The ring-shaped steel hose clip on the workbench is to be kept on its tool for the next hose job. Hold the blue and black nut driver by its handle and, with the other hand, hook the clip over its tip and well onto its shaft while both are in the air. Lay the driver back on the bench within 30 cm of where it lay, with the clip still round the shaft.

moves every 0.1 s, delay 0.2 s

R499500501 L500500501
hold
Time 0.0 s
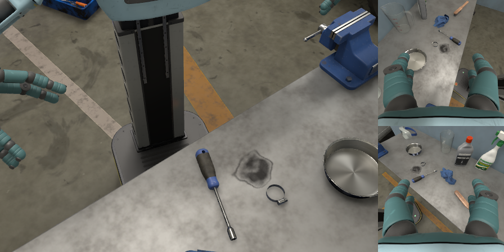C554 R441629342578558477473497404112t519434631i519566631m481566631r481434631e376649405 L587638415452562438418492557112t519566631i519434631m481434631r481566631e596621521

hold
R500499501 L499499501
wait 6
L499499502
hold
hold
hold
R501501502t500501500i500499500m500499500r500501500 L499501500t500499500i500501500m500501500r500499500
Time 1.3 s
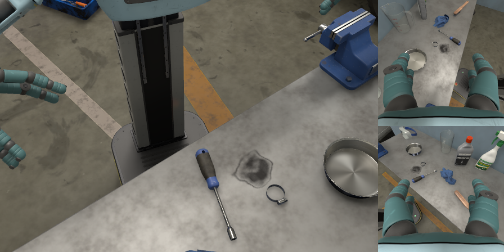C554 R441629342578558477473497404112t519434631i519566631m481566631r481434631e376649405 L587638415452562438418492557112t519566631i519434631m481434631r481566631e596621522

R507507505503502501500t500512500i500488500m500488500r500512500 L496506494501501497500t500488500i500512500m500512500r500488500
R516514508506504503500 L492512487503503494500t500488500i500512500m500512500r500488500
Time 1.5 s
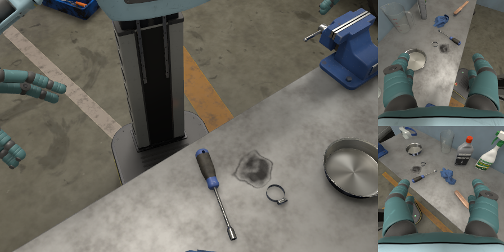C554 R441629342578558477473497404112t519434631i519566631m481566631r481434631e376649405 L587638415452562438418492557112t519566631i519434631m481434631r481566631e596621522

R527524512510507506500t500511499i500489499m500489499r500511499 L487520477505504490500t500489500i500511500m500511500r500489500
R536531515513510508500t500511499i500490499m500490499r500510499 L483527468506505488500t500489500i500511500m500511500r500489500
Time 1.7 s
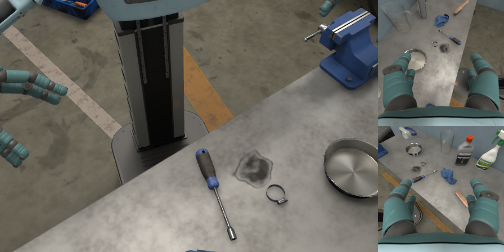C554 R442630343577559477472499404102t519441632i519560632m481560632r481440632e376649405 L586639414452563439418493557103t519559632i519440632m481440632r481560632e596621521

R543537518514512509500t500512500i500489500m500489500r500511500 L479532462507506486500t500489500i500511500m500511500r500489500
R545539520515514509500t500513500i500488500m500488500r500512500 L476534460508507485500t500489500i500511500m500511500r500489500
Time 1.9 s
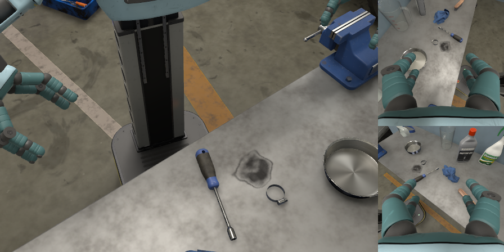C554 R447634344574563477469503405090t519448631i519553631m481553631r481447631e376649406 L584643410454567442419496559090t519553631i519446631m481446631r481554631e598621518

R546541521514515509500t500513500i500488500m500488500r500512500 L475534459509508484500t500489500i500511500m500511500r500489500
R546541521514515509500t500505500i500488500m500488500r500512500e522509481 L475535459509508484500t500489500i500511500m500511500r500489500
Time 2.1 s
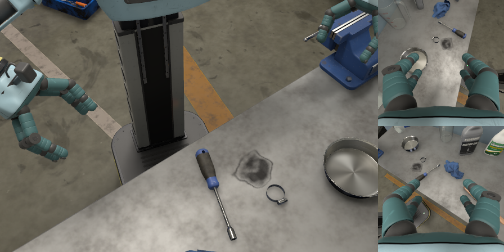C554 R454640347569569478462509408075t519456631i519547631m481547631r481453631e376649405 L581648404458573447421499562076t519545631i519453631m481453631r481547631e602622510

R547541520514516509500t500505500i500495500m500495500r500505500 L475535458509509484500t500489500i500511500m500511500r500489500
R548540520514516509500i500495500m500495500r500505500 L475535458509509485500t500495500i500510500m500510500r500490500
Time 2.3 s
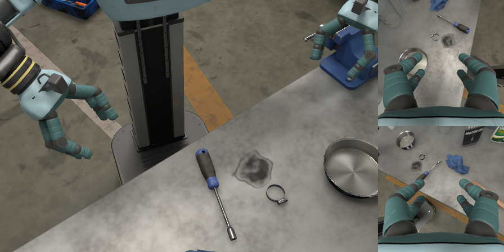C554 R463649351562575478451515414058t519464631i519538631m481538631r481462631e379649402 L576656395463581454425504567060t519537631i519461632m481461632r481539632e607626495

R548540520513516509500t500507499i500491499m500491499r500509499 L475535458510509485500t500496500i500505500m500505500r500495500
R547540521512516509500t500501500i500497500m500497500r500503500 L475535458510509485500i500502499m500502499r500498499e490513427
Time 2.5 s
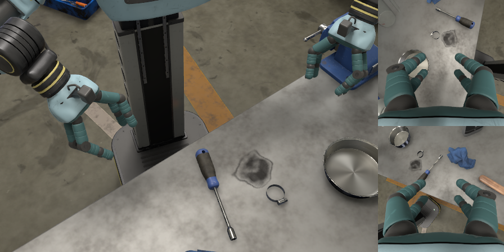C554 R469654353558579479445519419055t519465631i519536631m481536631r481464631e381651400 L573660390467585459429506570050t519532631i519465632m481465632r481534632e608628489

R546540521511517510500 L474536458510509485500t500494499i500507499m500507499r500493499e483509426
R546540520510518510500i500502500m500502500r500498500 L475536458510509486500t500499500i500502500m500502500r500498500
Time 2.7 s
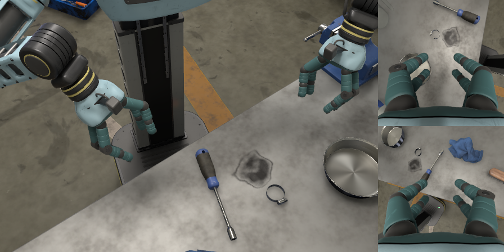C554 R477661356551583480437521426047t519469631i519532631m481532631r481469631e388653396 L569666383471589466433507574045t519530632i519469632m481469632r481531632e607631477

R546541520509518510500 L475537459511509486500i500501500m500501500
R546542520509518510500 L476539461511510487500t500502500
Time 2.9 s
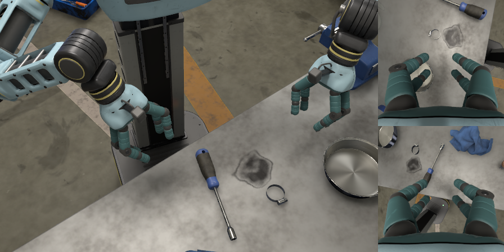C554 R485668359545587481429522434048t519467631i519532631m481532631r481468631e395656392 L565672376477593472437508578040t519527631i519471631m481471631r481528631e605633465

R545544519509518510500 L477540462511510487500
R543545518508518509500e554517500 L478542464511510488500
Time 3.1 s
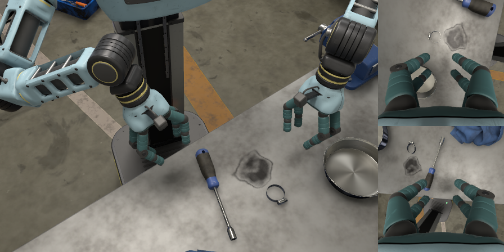C554 R492675362537591482421521443050t519467631i519533631m481533631r481467631e403659389 L561679370483596480442507581041t519528631i519472631m481472631r481528631e601634454

R539546517507518509500e550517504 L480542467510509489500
R535545516505517508500 L483541472509508490500
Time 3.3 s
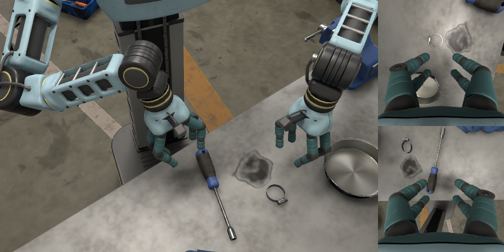C554 R500682364530594483414519452050t519467631i519533631m481533631r481467631e412662388 L558685364488598487447505585042t519529631i519471631m481471631r481529631e595635444

R527539513504514507500 L487535479507507492500
R519530510503510505500 L490526486505505494500
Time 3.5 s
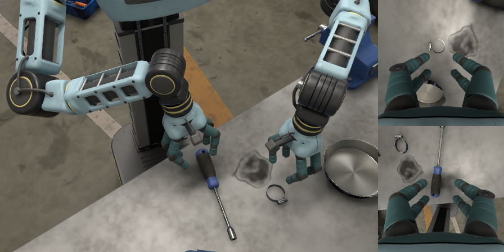C554 R506690367524596485409516462050t519467631i519533631m481533631r481467631e421664388 L554693358494600494452502588042t519529631i519471631m481471631r481529631e587637435

R510518506 L495515492
L497507497
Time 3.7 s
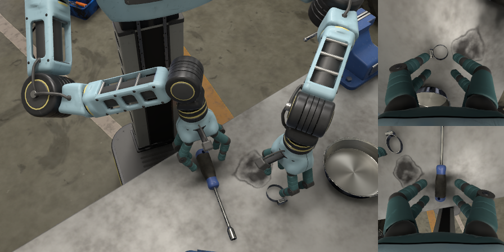C554 R511697369518597485406513470050t519467631i519533631m481533631r481467631e428666389 L552699355498600499456500590042t519529631i519471631m481471631r481529631e579638429

R501502502500501500500
hold
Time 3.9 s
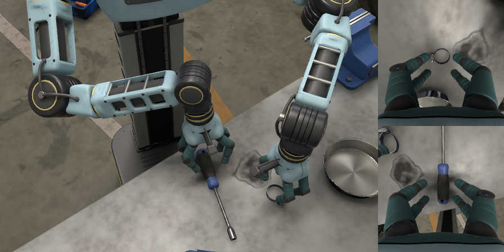C554 R512699369516598486405512473050t519467631i519533631m481533631r481467631e431667390 L552701353500600500457500590042t519529631i519471631m481471631r481529631e575639426

L500499501
hold
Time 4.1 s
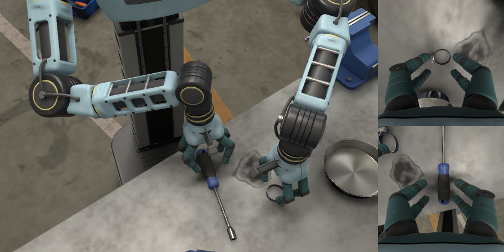C554 R512700370516598486404512473050t519467631i519533631m481533631r481467631e431667390 L551701353500600500457500590042t519529631i519471631m481471631r481529631e574639426

L500499501
hold
R499499501
hold
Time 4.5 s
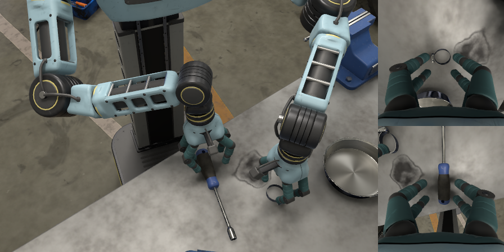C554 R513700370516598486404512473050t519467631i519533631m481533631r481467631e431668390 L552701353500600500457500590042t519529631i519471631m481471631r481529631e575639426

hold
R498503501500499500500 L499504502500499500500
R497507501 L500509502500498500500
R497514500 L500515503500496500500
R497517500500499500500 L500519503500496500500
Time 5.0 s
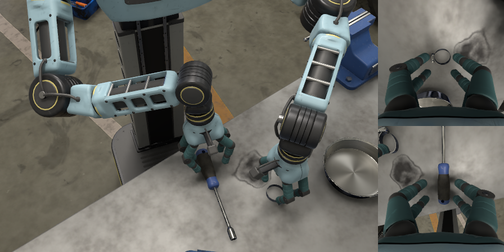C554 R512700370516598486404512473050t519467631i519533631m481533631r481467631e431668390 L552702353500600500457500590042t519529631i519471631m481471631r481529631e575639426

R497519500 L500521503
R498518500499499500500t500505500i500495500m500495500r500505500 L499520502500498500500t500495500i500505500m500505500r500495500
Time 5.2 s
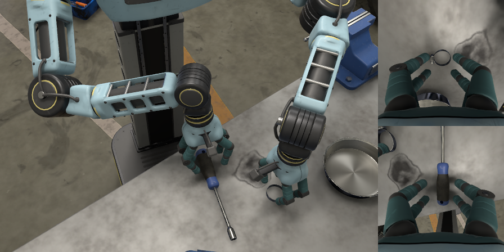C554 R512702370516598486405512472050t519467631i519533631m481533631r481467631e430668390 L552704353500600500455500590042t519529631i519471631m481471631r481529631e574640426

R498515501 L499516501
R499510501t500502500i500499500m500499500r500501500 L500511501t500498500i500502500m500502500r500498500
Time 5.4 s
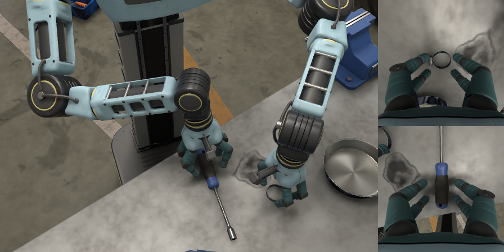C554 R512705369516598486405512472050t519467631i519533631m481533631r481467631e429669391 L552707354500600500453500588042t519529631i519471631m481471631r481529631e574642426

R499505501t500507499i500489498m500489498r500511498 L500506501t500496499i500506499m500506499r500493498
Rt500501500i500499500m500499500r500501500 Lt500493498i500511497m500511497r500488497
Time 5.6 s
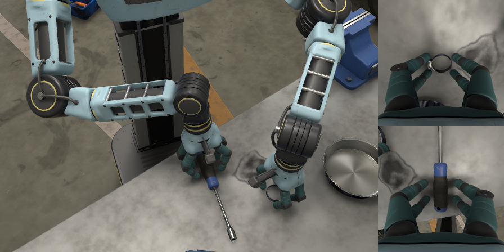C554 R511708369516598485405511472044t519470631i519530631m481530631r481470631e429670391 L551711354500600500453500588035t519526631i519474631m481474631r481526631e573643426

Rt500508498i500488497m500488497r500512497 Lt500492498i500512497m500513497r500487497
Rt500498501i500503501m500503501r500497501 Lt500494499i500510498r500490498
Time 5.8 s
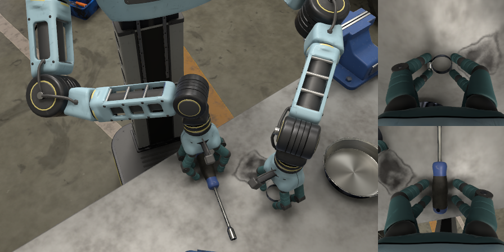C554 R511709370516598485405511471036t519474631i519526630m481526630r481474630e428670392 L551711354500600500453500588032t519524631i519476631m481476631r481523631e573643426

R500500500t500498501r500497501 Lt500498500i500502500m500502500r500497500
Rm500505501r500495501 Lt500503501i500496501m500496501r500503501
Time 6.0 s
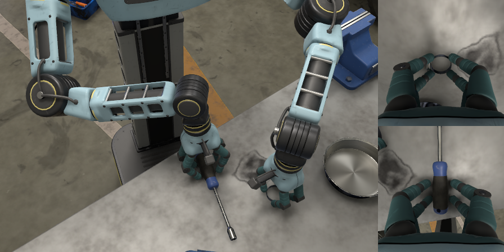C554 R511709369516598485405511471030t519476630i519522630m481523630r481476630e429670392 L551711354500600500453500588023t519520630i519481629m481481629r481519630e573643426

Rm500502501r500498501
Ri500501500m500501500r500499500
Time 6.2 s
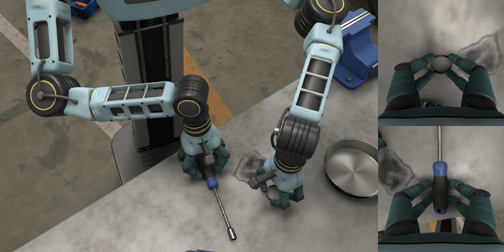C554 R511709369516598485405511471035t519474631i519525631m481526631r481474631e429670392 L551711354500600500453500588022t519520630i519482630m481481630r481519630e573643426

R500500500
hold
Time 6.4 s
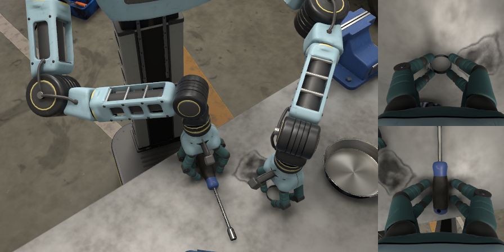C554 R511709369516598485405511471038t519473631i519527631m481527631r481472631e428670392 L551711354500600500453500588025t519521630i519480630m481480630r481519630e573643426

hold
R501500499t500504499i500495499m500496499r500505499 L500502501t500499500i500502500m500502500r500498500
Rt500511497i500485496m500485496r500515496 Lt500496499i500507498m500507498r500493498
R501500499t500518494i500473491m500473491r500527491 L500501501t500495499i500509498m500509498r500491498
Rt500524490i500465483m500464483r500536483 Lt500494499m500509498r500491498
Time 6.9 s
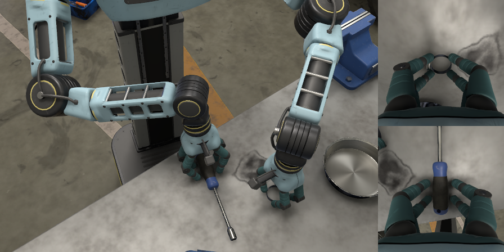C554 R511709369516598485405511471034t519475631i519525631m481526630r481474631e429670391 L551711354500600500453500588025t519521630i519480630m481480630r481519630e573643426

Rm500464482r500535482 Lr500491498
R500497501500499500500m500465481 L500500502
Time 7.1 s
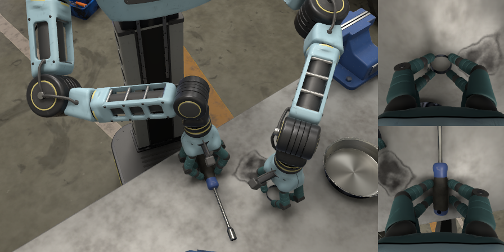C554 R512710369516598485405511471021t519480629i519518629m481522630r481478630e429670391 L552711353500600500453500588022t519520630i519482630m481482630r481519630e573643426

R500488501500497500500 L500492502500500501500
R500477500499494499500 L500482502500500504500
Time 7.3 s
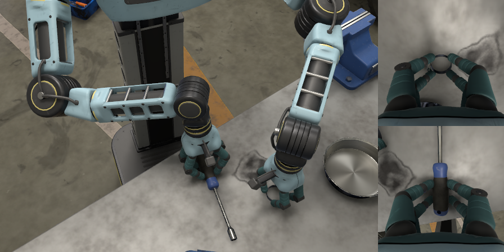C554 R512709369516598485405511471020t519481629i519517629m481522630r481479630e429670391 L551711353500600500453500588022t519519630i519482630m481482630r481518630e573643426

R498466500498488498500e497491493 L501467503499501509500
R495461501496483497500 L503458506499501513500
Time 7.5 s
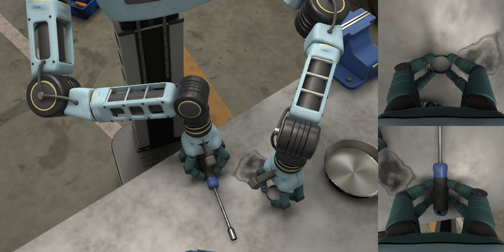C554 R512709369516598485405511470020t519481629i519517629m481521630r481479630e429670391 L552711354500600500453500588022t519519630i519481630m481481630r481518630e573643426

R493466501495479496500 L504459510498501517500
R491476501494477496500 L505465512498501520500
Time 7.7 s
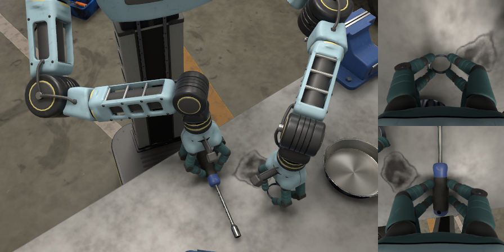C554 R512704368518597485407512466020t519481629i519517629m481521630r481479630e428668390 L552707354496600500453498588022t519519630i519481630m481481630r481518630e575642427

R491486500493476497500 L506473514498501522500
R490492499493476497500 L506478514498501522500
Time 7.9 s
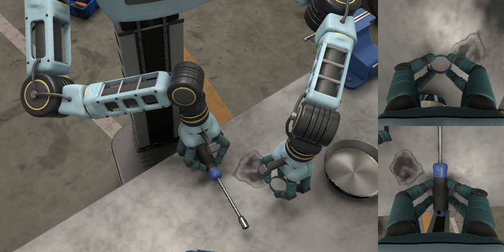C554 R511697369522596485412513455020t519481629i519517629m481521630r481479630e426666389 L552700355488599499454495589022t519519630i519481630m481481630r481518630e579640429

R490494499493477497500 L506482515498501522500
R490495500493477497500 L506483515498501522500
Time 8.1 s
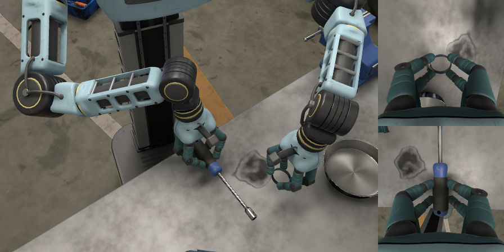C554 R509695369526595485419513443020t519481629i519517629m481521630r481479630e423665388 L553695357476597498455491589022t519519630i519481630m481481630r481518630e583640433

R489495500492477498500 L506483516498501522500
R489495500492476498500 L506483516498501522500
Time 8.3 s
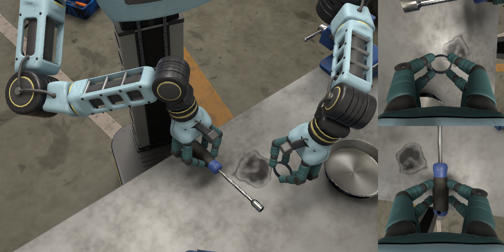C554 R508694368529595485427511432020t519481629i519517629m481521630r481479630e420664388 L554692359464593497457486589022t519519630i519481630m481481630r481518630e587641436

R489495500491476498500 L506483516498501522500
R490495500491477498500 L507483515498500522500
